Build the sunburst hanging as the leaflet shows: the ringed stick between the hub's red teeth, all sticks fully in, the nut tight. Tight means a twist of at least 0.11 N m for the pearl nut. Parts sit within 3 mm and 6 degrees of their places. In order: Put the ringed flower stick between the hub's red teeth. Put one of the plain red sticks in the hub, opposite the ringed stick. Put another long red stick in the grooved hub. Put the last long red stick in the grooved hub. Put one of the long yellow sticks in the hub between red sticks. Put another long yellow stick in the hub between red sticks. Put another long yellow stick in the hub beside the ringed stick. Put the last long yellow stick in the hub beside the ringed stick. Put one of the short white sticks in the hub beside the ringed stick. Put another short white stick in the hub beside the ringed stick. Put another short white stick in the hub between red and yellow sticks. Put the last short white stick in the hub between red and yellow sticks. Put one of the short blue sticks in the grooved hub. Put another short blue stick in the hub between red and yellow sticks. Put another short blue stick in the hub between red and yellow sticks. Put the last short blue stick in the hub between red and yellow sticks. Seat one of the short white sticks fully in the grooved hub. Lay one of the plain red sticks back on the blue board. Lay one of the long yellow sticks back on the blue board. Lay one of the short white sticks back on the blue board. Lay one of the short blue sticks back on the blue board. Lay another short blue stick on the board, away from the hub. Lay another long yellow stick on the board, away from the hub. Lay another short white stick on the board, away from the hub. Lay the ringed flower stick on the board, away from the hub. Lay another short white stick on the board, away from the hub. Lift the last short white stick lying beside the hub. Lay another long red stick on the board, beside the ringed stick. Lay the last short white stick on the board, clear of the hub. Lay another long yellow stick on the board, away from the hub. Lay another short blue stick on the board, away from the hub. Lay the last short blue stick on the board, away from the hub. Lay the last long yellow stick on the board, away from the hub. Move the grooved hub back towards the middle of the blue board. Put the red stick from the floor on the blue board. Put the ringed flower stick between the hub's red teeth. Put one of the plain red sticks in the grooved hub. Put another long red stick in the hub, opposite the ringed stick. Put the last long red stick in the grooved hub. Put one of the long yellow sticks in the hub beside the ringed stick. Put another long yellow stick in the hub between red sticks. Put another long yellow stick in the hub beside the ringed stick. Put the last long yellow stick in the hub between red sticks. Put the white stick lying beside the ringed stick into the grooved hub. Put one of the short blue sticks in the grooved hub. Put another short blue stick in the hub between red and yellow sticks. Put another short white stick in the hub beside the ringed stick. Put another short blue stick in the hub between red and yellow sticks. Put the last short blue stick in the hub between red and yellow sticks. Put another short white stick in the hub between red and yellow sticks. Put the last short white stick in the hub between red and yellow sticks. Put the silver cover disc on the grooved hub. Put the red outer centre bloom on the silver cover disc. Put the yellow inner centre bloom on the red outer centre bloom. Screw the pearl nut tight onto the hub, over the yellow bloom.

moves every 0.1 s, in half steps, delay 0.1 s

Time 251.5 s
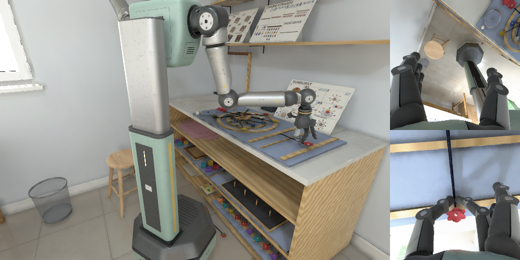C522 R637615487511599505586488549000t500489644i523579645m500507646r477584643e540561493 L447498639500600500584500446126t500576645i523426647m500426647r477426647e378424610

R500512500501500502500
R498514501
R499510498
R498508496
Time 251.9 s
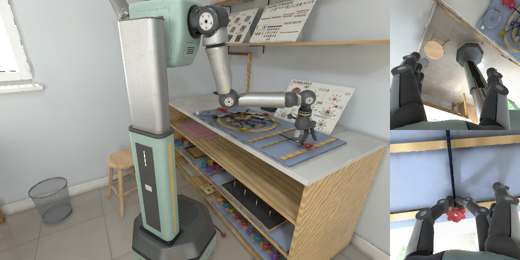C522 R637617487510599505587489549000t500489644i523579645m500507646r477584643e541561493 L447498639500600500584500446126t500576645i523426647m500426647r477426647e378424610

R499504498
hold
hold
Rt500506497i500499500m500493497
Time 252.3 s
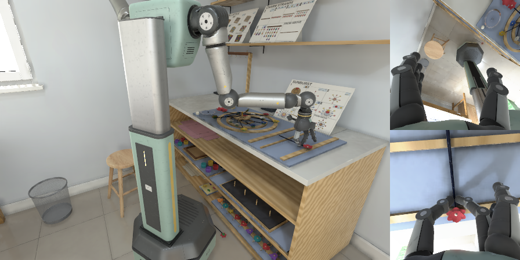C522 R637618487510599505587489549000t500489644i523579645m500507646r477584643e541561493 L447498639500600500584500446126t500576645i523426647m500426647r477426647e378424610

hold
R497498499
R496498497
hold
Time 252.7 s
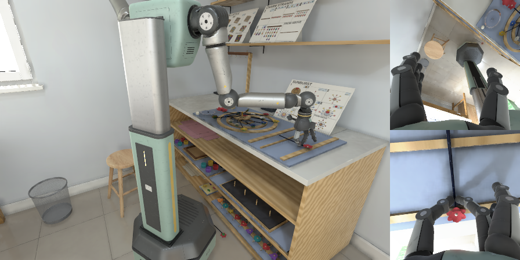C522 R637618487510599505587489549000t500490644i523577645m500508646r477584643e541561493 L447498639500600500584500446126t500576645i523426647m500426647r477426647e378424610

hold
hold
hold
hold
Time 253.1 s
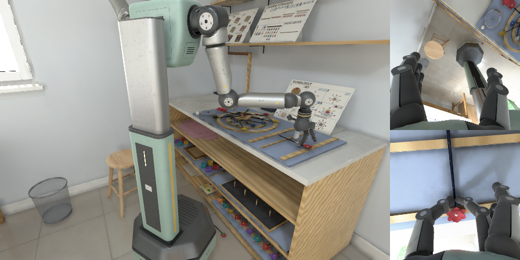C522 R636618487510599505587489549000t500490644i523578645m500508646r477584643e540561493 L447498639500600500584500446126t500576645i523426647m500426647r477426647e378424610

hold
hold
hold
hold
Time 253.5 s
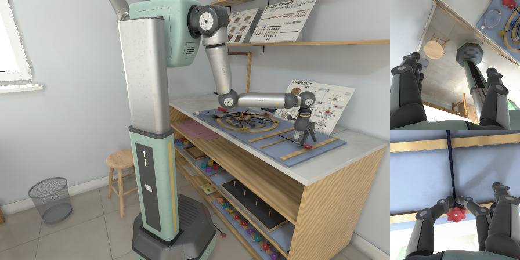C522 R636618487510599505587489549000t500490644i523578645m500508646r477584643e541561493 L447498639500600500584500446126t500576645i523426647m500426647r477426647e378424610

hold
hold
hold
hold
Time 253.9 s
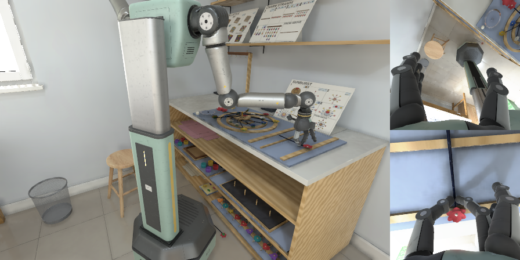C522 R636618487510599505587489549000t500490644i523578645m500508646r477584643e541561493 L447498639500600500584500446126t500576645i523426647m500426647r477426647e378424610

hold
hold
hold
hold
